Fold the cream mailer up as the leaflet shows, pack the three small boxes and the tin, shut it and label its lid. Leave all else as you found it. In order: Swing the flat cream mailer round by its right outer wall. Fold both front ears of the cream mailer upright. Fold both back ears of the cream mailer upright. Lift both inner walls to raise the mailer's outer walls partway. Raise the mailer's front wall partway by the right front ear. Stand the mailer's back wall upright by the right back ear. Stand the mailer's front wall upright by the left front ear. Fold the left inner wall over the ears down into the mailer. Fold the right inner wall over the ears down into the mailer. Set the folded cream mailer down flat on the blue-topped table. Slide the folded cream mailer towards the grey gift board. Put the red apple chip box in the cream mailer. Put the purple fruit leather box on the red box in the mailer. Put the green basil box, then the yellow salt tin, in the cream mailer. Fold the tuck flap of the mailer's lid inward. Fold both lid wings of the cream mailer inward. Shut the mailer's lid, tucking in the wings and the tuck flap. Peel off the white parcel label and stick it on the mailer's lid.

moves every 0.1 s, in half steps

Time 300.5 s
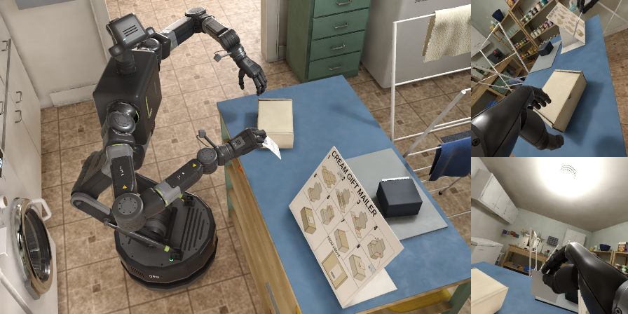C547 R508800547563556554563422507000t515540624i524551625m506552624r490543556l478542551e406797468 L503818637504599491421509561070t515496624i521411625m504410625r488410621l473410608e444788726

B498505455
B498504462
B499503469
B500502476
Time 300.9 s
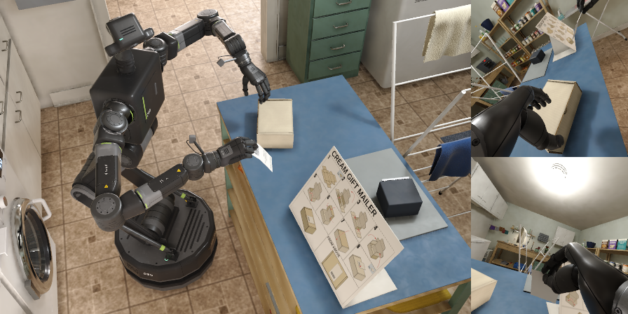C547 R501800536569556547563422500000t515540624i524551625m506552624r490543556l478542551e390797469 L506818626503599490428509569070t515496624i521411625m504410625r488410621l473410608e458788721

B499502483
B499501490
Rt501506499l501500501
hold
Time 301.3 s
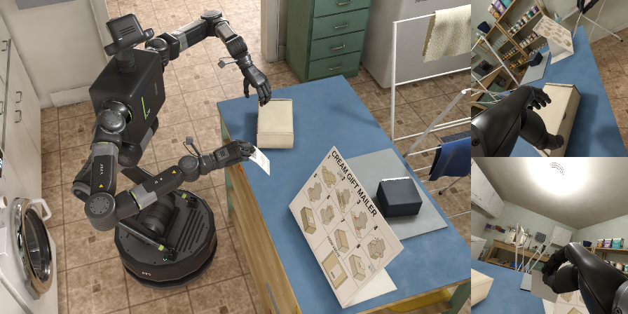C547 R499800533570556545563423498000t515540624i524552625m506552624r490543556l478542551e385797469 L506818623503599490430509571070t515496624i521411625m504410625r488410621l473410608e462788719

hold
hold
R510500543 L527496532506518505500t500499500i500503500m500502500r500502500l500504501
R521500587 L554492564513536510500t500493500i500508500m500507500r500507500l500510501
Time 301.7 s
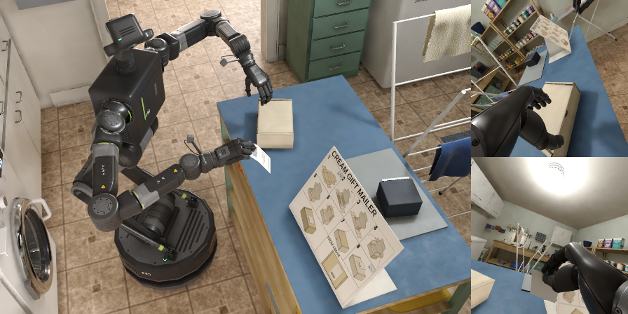C547 R500800538570556545563422498000t515540624i524552625m506552624r490543556l478542551e387798470 L509818627500600493436505577068t515495624i521412625m504411625r488411621l473412609e462788719

R530500621502498499500 L575486588517548515500t500488500i500513500m500512500r500512500l500514501
R533500628e614540543 L580486595518552517500t500489500i500513500m500512500r500512500l500512500
R534502630503500500500e619538557 L582484593518554517500t500489500i500512500m500512500r500512500l500509500
R533500628503500500500e616536569 L577486590517552515500t500490500i500505500m500506500r500505500l500504500
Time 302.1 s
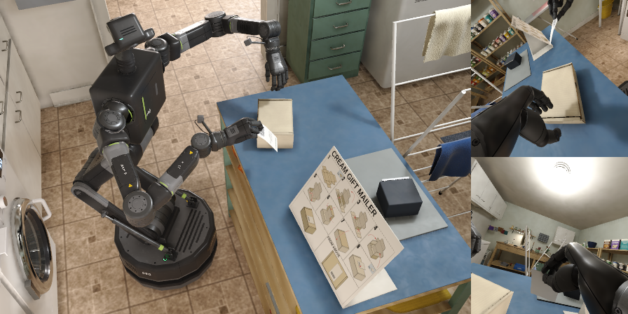C547 R508800565569555546563423498000t515540624i524552625m506552624r490543556l478542551e410806478 L526816647489599507468489594040t515482625i521428625m504426626r488426622l473427609e467786714

R532500630e612536580 L567486580517548512500i500504500m500506500r500505500l500503500
R527502628502498499500t501507498i499496499m500496498e603534592 L552492564515538509500t500497500i500502500r500503500l500501500
R527502628t501506498i499497499e594532599 L528494536509524505500t500498499m500502499
R528504625e583528605 L508494514t500490498i500506499m500504499
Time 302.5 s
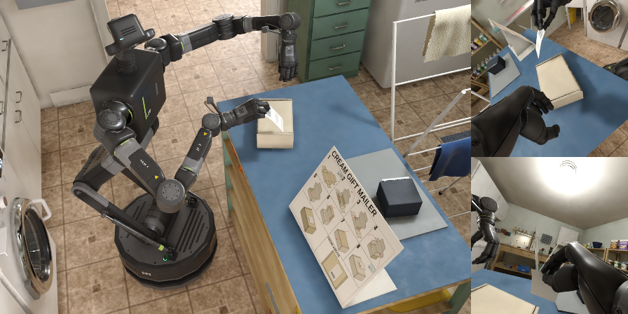C547 R515801591569555548563423498000t515540624i524552626m506552624r490543556l478542551e432813496 L535815658485597517491481598031t515476624i521430625m504430625r488430621l473428609e475784704

R525514615502500499500t500507497i499496498e565528601 Lt500497500i500501500m500501500
R520526598t501508497e543530588 Lt500492499i500503500m500503500
R514538567503500500500t501509497i499495498m499495498l500500499e520534565 Lt500505501i500497501m500499501
R509540538e504532542 Lm500499500
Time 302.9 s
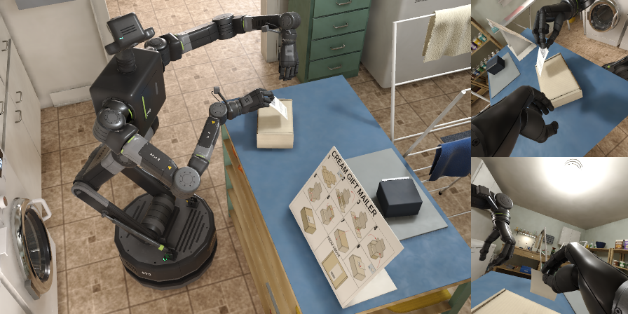C547 R520808610569554548563423497000t515540624i524551625m506552624r490543556l478542551e442819514 L535814659485597518491481598025t515472624i521432625m504432625r488430621l473428609e476783703

R502528516e497522520 Li500498500
R498508504t500506498i499498499m500497498e499508508
Re500502500
Rl500500501
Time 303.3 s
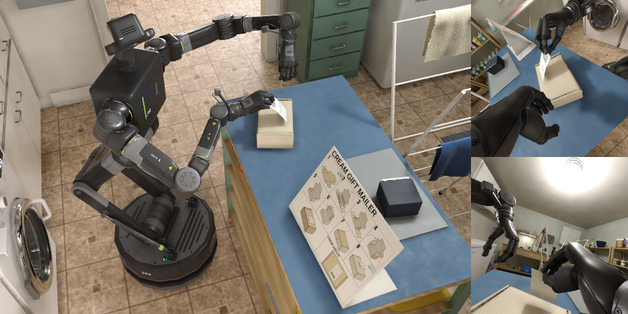C547 R520810611569554549563423497000t515540624i524552625m506552624r490543556l478542551e442822517 L535814658485597518491481598030t515476624i521431625m504431625r488430621l473428609e476783703

Ri499497499
hold
hold
R496496495 L498496497
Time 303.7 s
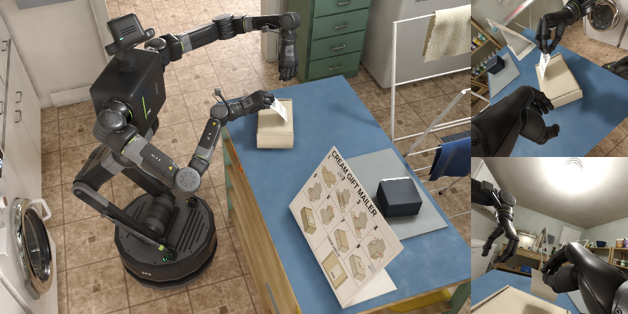C547 R520810611569554549563423497000t515540624i524552625m506552624r490543556l478542551e442822517 L535814658485597518491481598030t515476624i521431625m504431625r488430621l473428609e476783703

hold
R498496497
hold
hold
R504510502499502496500
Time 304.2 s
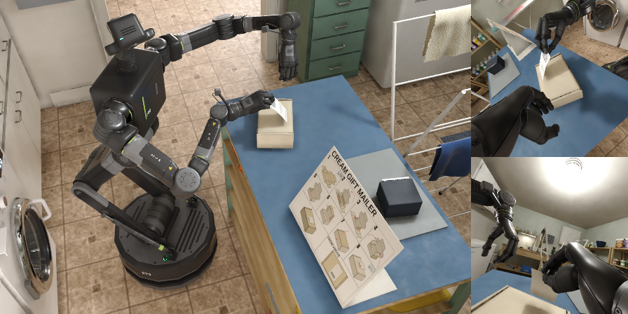C547 R520810611569554548563422497000t515540624i524552625m506552624r490543556l478542551e442821516 L535814658485597518491481598030t515476624i521431625m504431625r488430621l473428609e476783703

R511524501497504492500
R508528501
R500520500499502496500 L497500492
R483524501 L498504468
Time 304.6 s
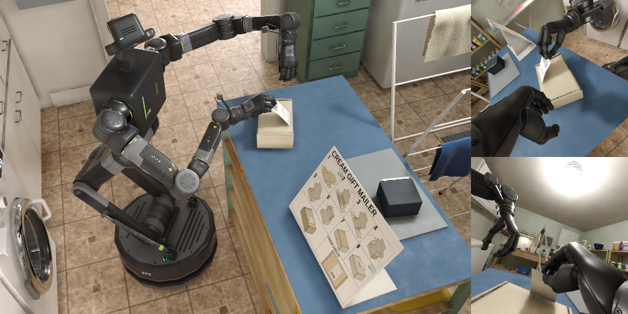C547 R522815611572552546560420497000t515540624i524552625m506552624r490543556l478542551e440826518 L535815657485597518491481598030t515476624i521431625m504431625r488430621l473428609e476783703

R470534500499500496500e478528497 L501512439
R468536497501500494500e476528495 L504516416
R473536498501500494500e476530498 L504520406
R479534499 L504522406
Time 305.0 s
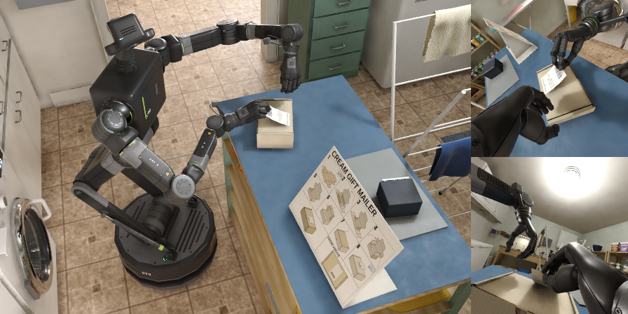C547 R516823611574550546557418497000t515540624i524552625m506552624r490543556l478542551e435832518 L536819641485597518491480598030t515476624i521431625m504431625r488430621l473428609e480785696

R483532501 L502524408
R487528500 L501528409
R490524500 L499530413
R494514499 L497530421e517508454
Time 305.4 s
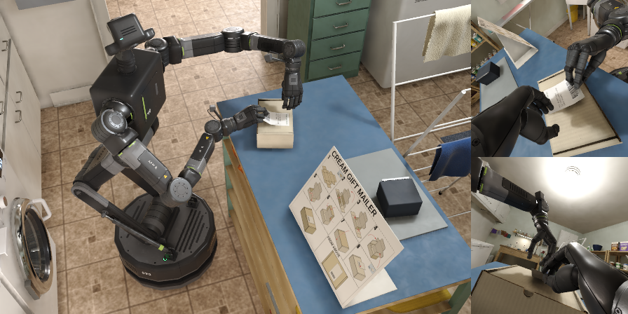C547 R514829611574550546557418497000t515540624i524552625m506552624r490543556l478542551e432836519 L536825622485597518491480598030t515476624i521431625m504431625r488430621l473428609e485788685

L496530435
L495526461
L496526485
L499520498
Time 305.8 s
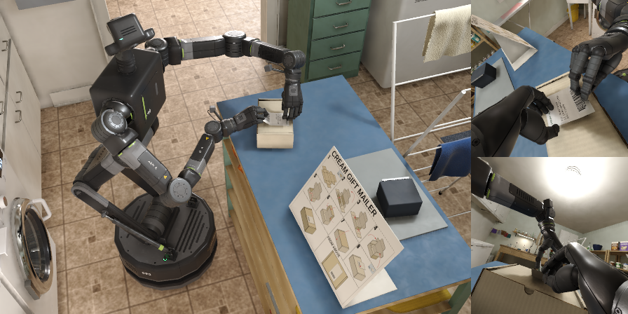C547 R514830611574550546557418497000t515540624i524552625m506552624r490543556l478542551e431837519 L536831615485597518491480598030t515476624i521431625m504431625r488430621l473428609e486790680

L498518501
hold
L497510502
Lm500497502
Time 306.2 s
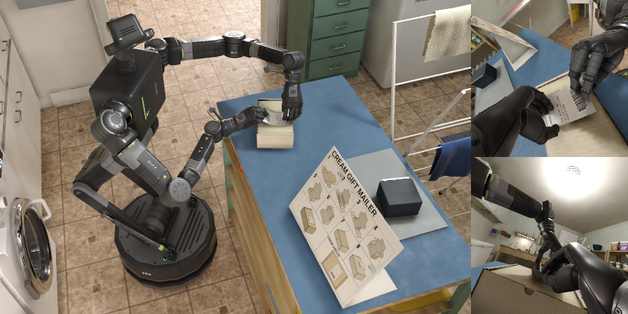C547 R514829611574550546557418497000t515540624i524552625m506552624r490543556l478542551e431837519 L536832615486598517491481598028t515476624i521431625m504433624r488431621l473428609e486791680

Lm500496502
Lm500495503r499499501
Li500499501
Lm500494503r499498501
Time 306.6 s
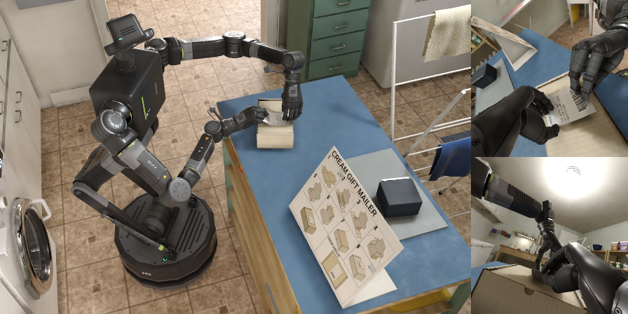C547 R514829611574550546557418497000t515540624i524552625m506552624r490543556l478542551e431837519 L536832615486598517491482598028t515476624i521432625m504433624r487431621l473428609e486791680

hold
Li500498500m500493503
hold
R498498501 Lm499492503r500498501
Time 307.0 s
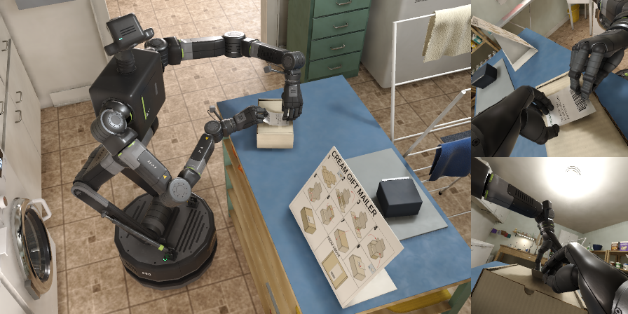C547 R514829611574550546557418497000t515540624i524552625m506552624r490543556l478542551e431837519 L536831615486598517491482598029t515476624i521431625m504433624r487431622l473428609e486791680

hold
Lm499491504
Lr500497501
Lm499490504
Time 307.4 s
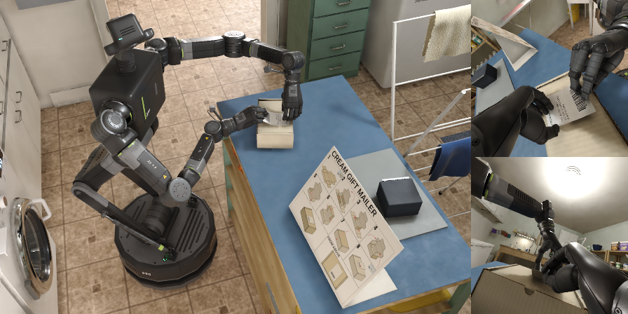C547 R514829611574550546557418497000t515540624i524552625m506552624r490543556l478542551e431837519 L536831615487598517491482598029t515476624i521430625m504433625r487431622l473428609e486791680

R500496500t500503499i500499499m500498499 Li500501500r501497500
R504492499t501500500i500501500m500499500 Lm499489504
R504488499t500499500m500501500
R502488499t500498500i500502500m500502500
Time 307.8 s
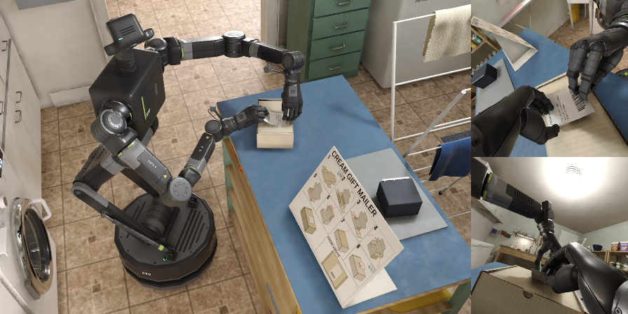C547 R515828611574550546557418497000t515539624i524553625m506552624r490543556l478542551e432836519 L536831615487598517491482598029t515476624i521431625m504433625r488429622l473428609e486791681

R492490499t500497500i500502500m500503500 Lm500488504r500499500
R480494500t500497500i500503500m500504500
R467496500t501492500i500509500m500508501r500498503l501498502e493502490 Lm500487504
R456494501t502492499m500508501r500499503l500499503 Lr499501500
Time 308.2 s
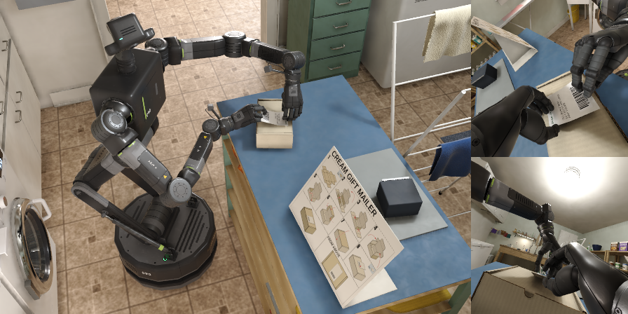C547 R512828612574550546557418497008t512534624i524556625m506557624r490543557l478541552e431836518 L536831615486598517491482598029t515476624i521432625m504432625r488428622l473428609e486791681

R449484489t504494499i500506500m500505501r500497504l500500503
R452474467t502491499i500507500m500507500r500499505l500499503 Lm499488504r500502500
R459458443t502486499i500511500m500511500r500500504l501500502e482476441 L498504501
R467446424t501484499i500511500m500512500r500500504e480460425 L498492501
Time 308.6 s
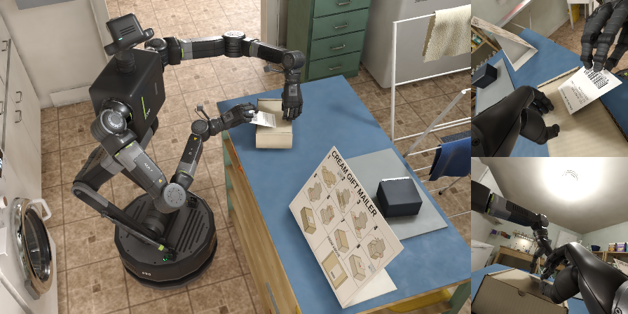C547 R501821604574550546557418497034t516520623i524569625m506569625r490541563l478540556e428835511 L536831616486598517491481598031t515476624i521431625m504429626r488430622l473428609e486791680

R475436411t500487500l500500502e475448415 L485490491490500497500m499489503
R482434405r500500502e470442412 L462498476466502486500m499492502
R486434410t499498501r500500502e467438417 L455510477461502482500m499498500
R489440420t499501501l501500501e465440428 L469518489477502490500m500502499
